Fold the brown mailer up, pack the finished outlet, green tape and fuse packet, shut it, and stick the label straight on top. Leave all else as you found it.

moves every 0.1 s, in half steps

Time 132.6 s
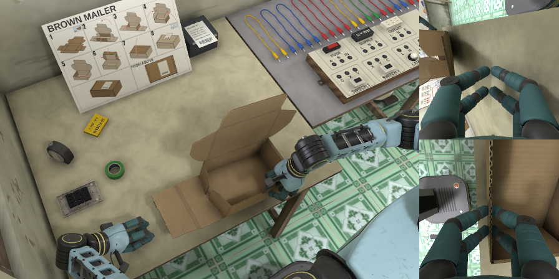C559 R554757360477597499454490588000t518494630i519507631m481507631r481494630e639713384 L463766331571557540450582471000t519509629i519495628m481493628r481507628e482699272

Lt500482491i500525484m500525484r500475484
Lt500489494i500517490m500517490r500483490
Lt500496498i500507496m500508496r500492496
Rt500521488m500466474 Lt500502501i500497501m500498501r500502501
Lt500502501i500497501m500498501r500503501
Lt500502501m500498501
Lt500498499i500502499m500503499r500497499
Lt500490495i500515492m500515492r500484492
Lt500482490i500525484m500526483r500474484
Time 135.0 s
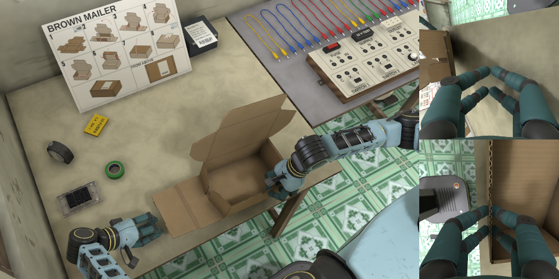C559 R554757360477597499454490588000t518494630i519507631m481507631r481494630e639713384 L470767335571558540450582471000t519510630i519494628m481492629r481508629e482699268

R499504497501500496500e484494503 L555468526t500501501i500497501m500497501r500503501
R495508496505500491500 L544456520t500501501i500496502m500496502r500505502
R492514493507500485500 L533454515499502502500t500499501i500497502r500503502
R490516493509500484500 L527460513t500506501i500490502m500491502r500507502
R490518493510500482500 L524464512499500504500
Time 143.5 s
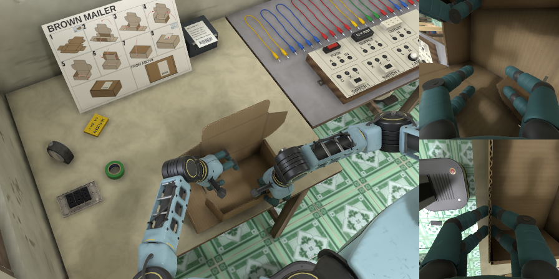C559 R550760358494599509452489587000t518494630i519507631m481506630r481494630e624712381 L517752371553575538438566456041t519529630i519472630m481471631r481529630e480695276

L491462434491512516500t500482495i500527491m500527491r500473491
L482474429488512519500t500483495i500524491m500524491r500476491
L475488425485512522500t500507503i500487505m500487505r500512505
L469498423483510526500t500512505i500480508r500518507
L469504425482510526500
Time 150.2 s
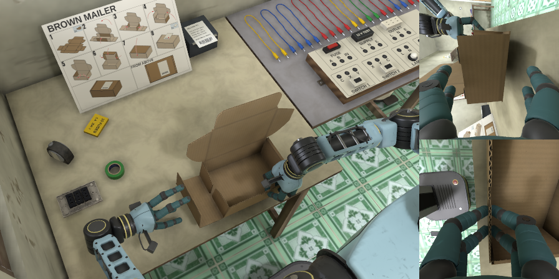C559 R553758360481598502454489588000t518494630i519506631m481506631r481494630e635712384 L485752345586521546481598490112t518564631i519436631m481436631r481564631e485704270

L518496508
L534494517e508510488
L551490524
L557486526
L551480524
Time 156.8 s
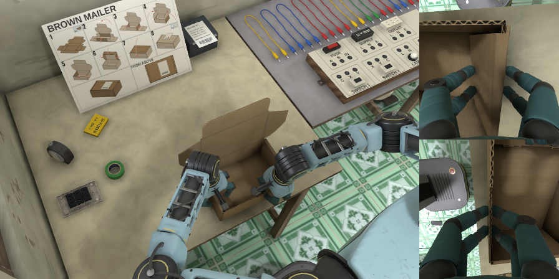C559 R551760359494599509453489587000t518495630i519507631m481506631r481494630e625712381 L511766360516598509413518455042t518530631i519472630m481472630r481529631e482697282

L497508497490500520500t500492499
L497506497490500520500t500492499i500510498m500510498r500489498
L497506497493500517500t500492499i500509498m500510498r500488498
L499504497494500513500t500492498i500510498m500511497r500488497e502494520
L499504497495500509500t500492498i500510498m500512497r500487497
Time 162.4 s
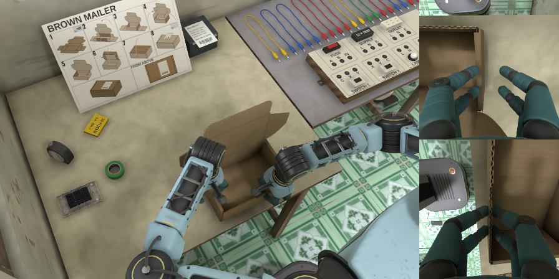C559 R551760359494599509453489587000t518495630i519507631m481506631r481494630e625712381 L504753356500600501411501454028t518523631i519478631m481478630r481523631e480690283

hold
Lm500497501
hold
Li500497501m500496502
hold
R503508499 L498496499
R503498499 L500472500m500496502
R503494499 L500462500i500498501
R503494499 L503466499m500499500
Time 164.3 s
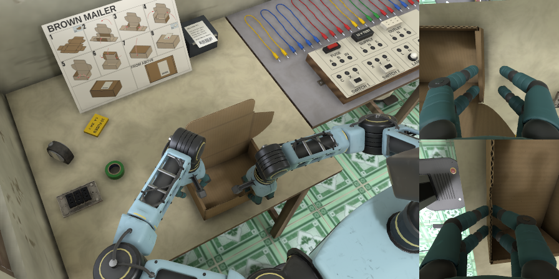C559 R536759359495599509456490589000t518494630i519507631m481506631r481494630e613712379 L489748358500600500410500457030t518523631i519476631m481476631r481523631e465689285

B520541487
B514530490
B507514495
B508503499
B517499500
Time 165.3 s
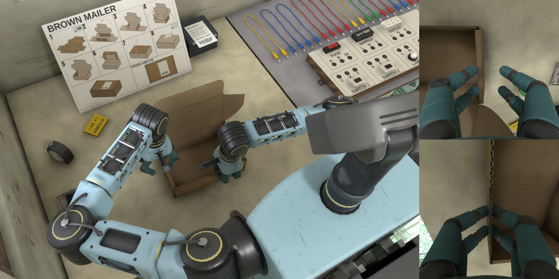C559 R517760375496600509458490590000t518494630i519507631m481506631r481494630e594712392 L470749375501600499409500459030t518523631i519476631m481476631r481523631e443689302

hold
hold
hold
hold
hold
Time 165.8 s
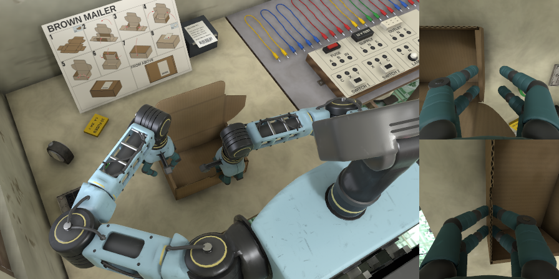C559 R519759374495599509458490590000t518494630i519507631m481506631r481494630e594712392 L471748374500600500409500459030t518523631i519476631m481476631r481523631e443689303

hold
hold
hold
hold
hold
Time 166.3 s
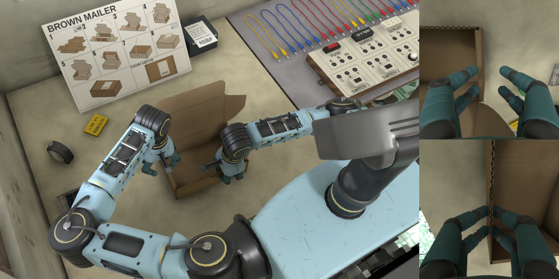C559 R519759374495599509458490590000t518494630i519507631m481506631r481494630e594712392 L471748373500600500409500459030t518523631i519476631m481476631r481523631e443689303

R501500503 Lt500502500i500499500m500499500r500502500
R501498511t500520488i500469478m500469478r500529480 L501498509t500503500i500498500m500498500r500503500
R501498523500498500500t500518490i500471481m500471480r500527482 L500498519500498500500
R499498544t500517491i500472482m500472482r500526484 L498498541
R498500566500496500500i500473483m500473483r500525485 L496498560500496500500
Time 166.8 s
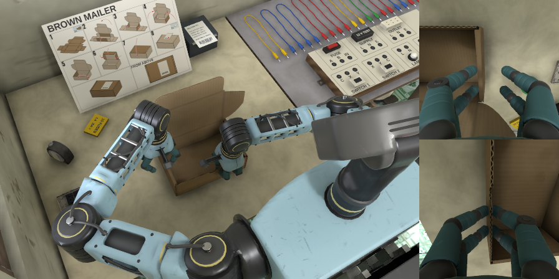C559 R518759379496600509457490590000t518494630i519507631m481506631r481494630e594711393 L471748378500600500409500458035t518526631i519474632m481475631r481526631e443689305

R494500586500496500500t500516491i500474484m500474483r500524485 L497498577500494500500
R494500599502494501500m500475484r500524486 L495498589502494501500
R494500605502494501500t500516492i500475485r500523486 L495498595501494503500
R494498605501494503500 L494498594501494503500
R494498599501494503500 L495498589501494503500
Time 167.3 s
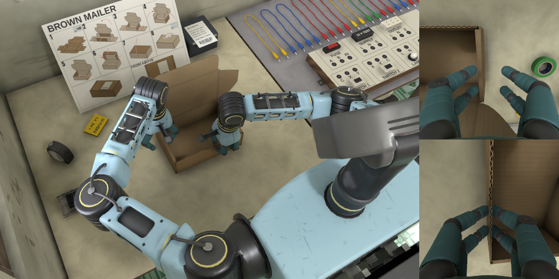C559 R516760399495600509453490588000t518494630i519507631m481507631r481494630e596707396 L469748396500600499411500454035t518526631i519474632m481474631r481526631e451689321

R495498591502494501500r500523487 L496498580504494501500
R497498570t500516492i500476486m500476485 L497498562
R497498549 L496496541504496501500
R499500525 L487488508501492503500
R499504510500498500500t500512494i500481490m500481489r500517490 L478480476501484503500
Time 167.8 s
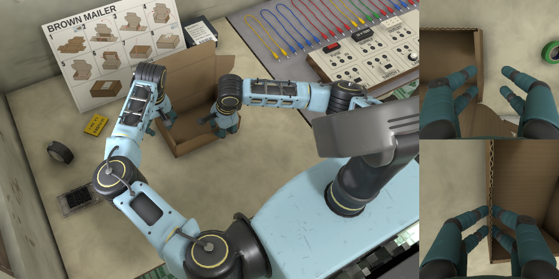C559 R515760412495599509451490586000t518494630i519507631m481507631r481493630e595704398 L467747406500600499413500450035t518526631i519474632m481474631r481526631e459688330

Rt500504498i500493497m500493497r500506497 L470480434502464501500
R501502498t500499500i500501500m500501500r500499500 L466486401502444501500t500505500i500495500m500495500r500505500e433502412
Rt500497500i500503500m500503500r500497500 L455492381500426500500
Rt500495500i500505500m500505500r500495500 L441494379498418499500
Rt500485500i500515499m500515499r500485500 L419496391499416497500
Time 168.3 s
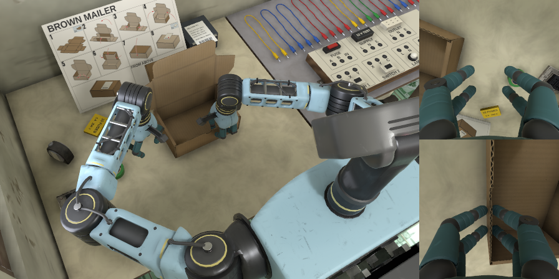C559 R515760412495600508450490586006t518489630i519511631m481511631r481489631e594704398 L458744386499600501443500418044t518530631i519470631m481470631r481530631e446688313

R503496499t500487501i500513500m500513500r500487501 L399494408499418497500t500505500i500494500m500494500r500506500
R505476497i500509500r500491500 L385492418498420499500t500505500
R509452499501498503500i500503500r500497500e508480515 L379492424498422499500
R516424501503486503500m500501500 L376490428498422499500
R528406505505470506500 L376492428500422500500t500504500i500496500m500495500r500504500
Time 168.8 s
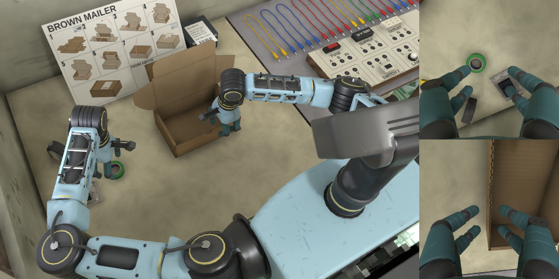C559 R517752412493599509447488584029t518478631i519522631m481522631r481478631e596702400 L433743370501600500497500400054t518535631i519465631m481465631r481535631e440686294

R537414509505446510500 L377492430499424502500m500496500e490480453
R546432514507424513500 L385500433499428502500e492484464
R549452517510410516500 L406522445499442502500e496494478
R550460520509406518500 L433548460499456502500e500508492
R550464522509404518500 L461570477
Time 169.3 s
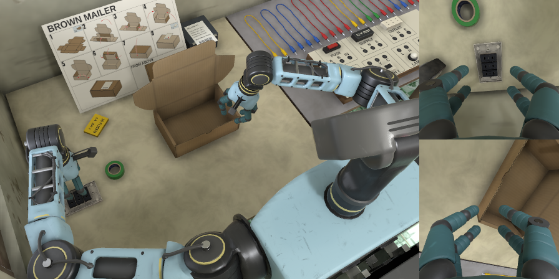C559 R525739415478597507412477542029t518478631i519522631m481522631r481478631e611696404 L412748358500600500541500409061t518539631i519462631m481461631r481538631e439684286

R550464522509404518500 L485580489499488502500
R550466522511402518500 L497580497
R550466522511404518500 L503574499
R548466521511404518500 L504552499
R547466523511404518500t500497500i500503500m500503500r500496500
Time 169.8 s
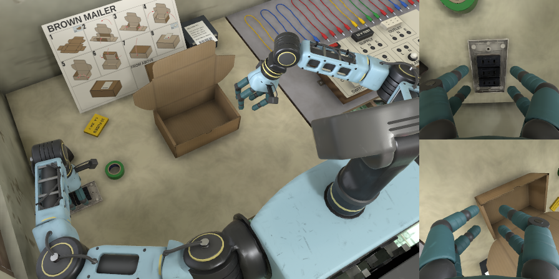C559 R534732420465593494410464475029t518477631i519522631m481522631r481478631e627692403 L411762357500600500543500410061t518539631i519462631m481461631r481538631e440689288

R542468526514404521500
R539474531519406525500r500497500
R530480539526410529500
R521486546532414533500e514494496
R516490551534416538500
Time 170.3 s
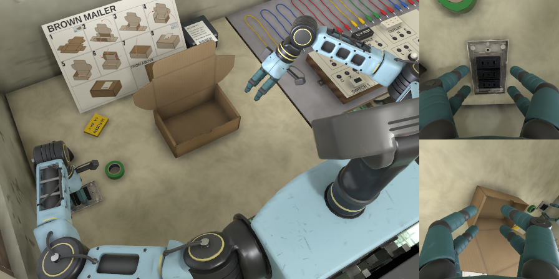C559 R541727427455587482454460421034t518475631i519525631m481525631r481474631e633690402 L411763357500600500543500410061t518539631i519462631m481461631r481538631e440689288

R512492554536418540500
R512494556536418540500
R512496556537420541500
R510496554536420540500
R509494551534424540500
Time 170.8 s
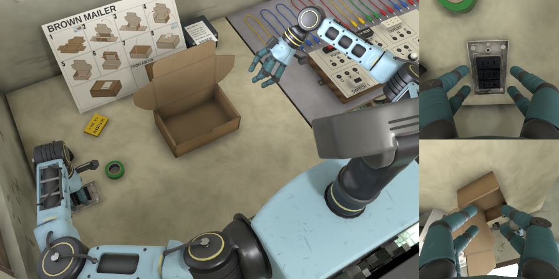C559 R542726439444578472518478404034t518475631i519525631m481525631r481474631e631691402 L411763357500600500543500410061t518539631i519462631m481461631r481538631e440689288

R507494544531432535500
R508496536526444529500
R505498523519464519500
hold
hold
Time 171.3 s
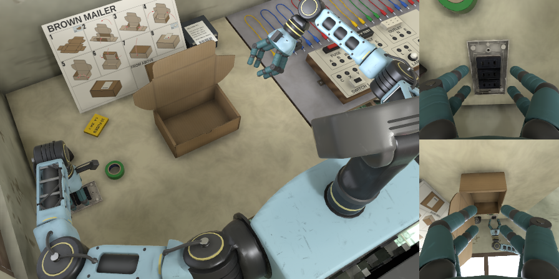C559 R543725445441573464549497413034t518475631i519525631m481525631r481474631e623692404 L411763357500600500543500410061t518539631i519462631m481461631r481538631e440689288

hold
hold
hold
L499514497500496500500t500497500i500503500m500504500r500496500
L499530496500490500500t500493500i500510499m500510499r500490499
L500536494t500495500i500505500m500505500r500495500
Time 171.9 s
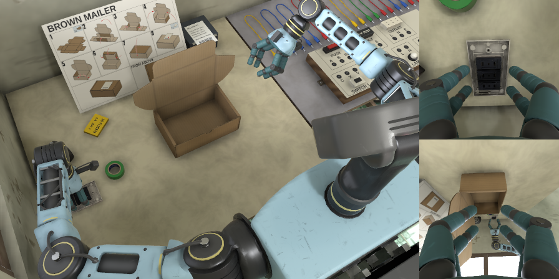C559 R543725445441573465549497413034t518475631i519525631m481525631r481474631e623692404 L411765357500600500545500411055t518536631i519465631m481465631r481535631e440690289

L499530496t500495499i500507499m500507499r500493499
L501518498t500499500i500499500m500499500r500501500
hold
hold
hold
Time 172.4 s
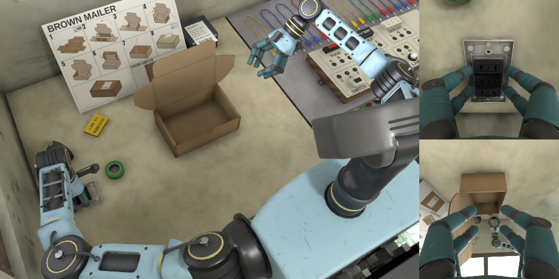C559 R543725445441573465549497413034t518475631i519525631m481525631r481474631e623692404 L411769357500600500547500412049t518533631i519468631m481467631r481533631e441692290

Lt500498500i500503500m500503500r500497500
Lt500492499i500513498m500513498r500487498
Lt500485497i500524494m500524494r500476495
Lt500480495i500530490m500529490r500471491
Lt500485496i500523493m500523493r500477493
Lt500490497i500517495m500517495r500483495
Lt500485496i500524492m500524492r500476492
Lt500484495i500526491m500526491r500474491
Li500526490
Lm500527490r500473490
L503488499
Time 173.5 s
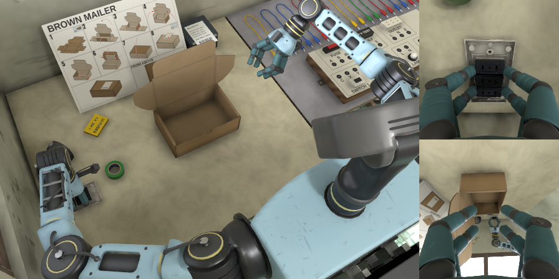C559 R543725445441573465549497413034t518475631i519525631m481525631r481474631e623692404 L411769357500600500547500412037t518527630i519474630m481473630r481527630e441692290

L503468499
L503440499
L504410499
L523396507
L552398521
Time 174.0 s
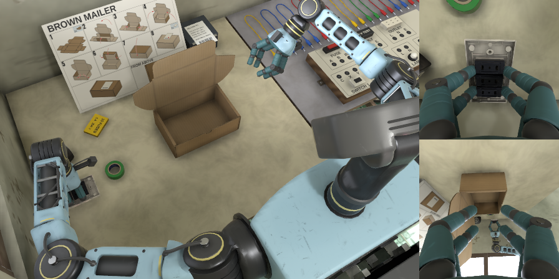C559 R543725445441573465549497413034t518475631i519525631m481525631r481474631e623692404 L412757357499600500547500412037t518527630i519474630m481473630r481527630e440687287

L582418534
L605444545e499492523
L619466554e503502537
L629480557501498498500e506508548
L631488558
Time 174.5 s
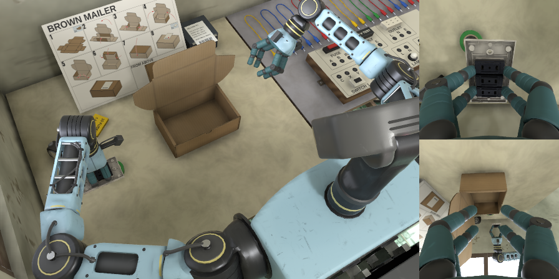C559 R543725445441573465549497413034t518475631i519525631m481525631r481474631e623692404 L432745367499600500547500412037t518527630i519474630m481473630r481527630e439686290

L631494556
L629498555
L629500557
L629502557
L629504557
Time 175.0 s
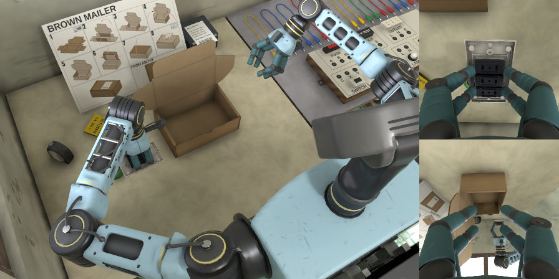C559 R543725445441573465549497413034t518475631i519525631m481525631r481474631e623692404 L459745379500600500548500412037t518527630i519474630m481473630r481527630e443690304

L629504557e545520585
L629504555e550514587
L628502555e557510587
L624504553
L614502550
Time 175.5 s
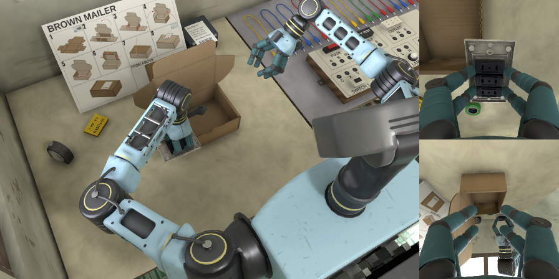C559 R543725445441573465549497413034t518475631i519525631m481525631r481474631e623692404 L485746392500600500548500412037t518527630i519474630m481473630r481527630e454694322

L601502544
L576500532
L543500516
hold
hold
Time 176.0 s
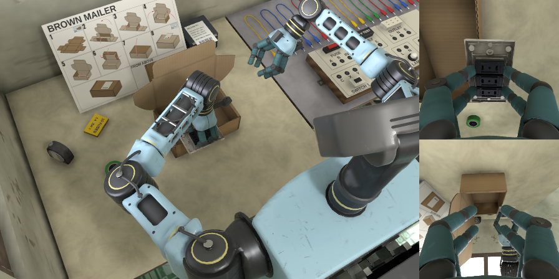C559 R544725445441573465549497413034t518475631i519525631m481525631r481474631e623692404 L500747399500600500548500412037t518527630i519474630m481473630r481527630e463695331

hold
L501498498500498500500
hold
hold
B501500500
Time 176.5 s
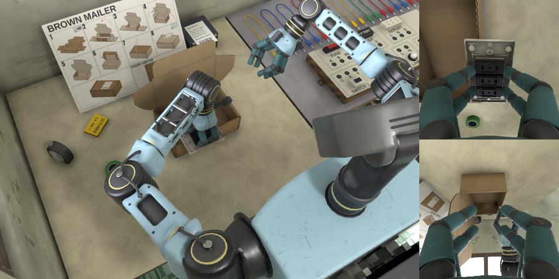C559 R543725445441573465549497413034t518475631i519525631m481525631r481474631e623692404 L500747399500600500549500413037t518527630i519474630m481473630r481527630e463695331

B507500500
B519499500
B531499500
R494504506498500499500 B538499499
B540499499
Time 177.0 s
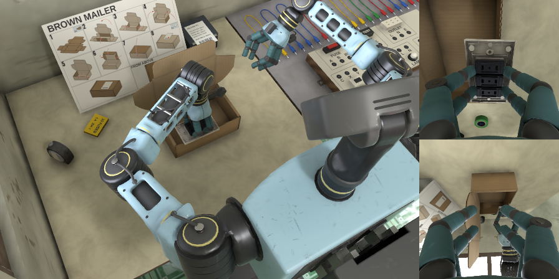C559 R538725455441573465549497413034t518475631i519525631m481525631r481474631e617692414 L495746409500600500549500413037t518527630i519474630m481473630r481527630e458695342

B536499500
B526499500
R506492487 B512499500
L504494489
hold
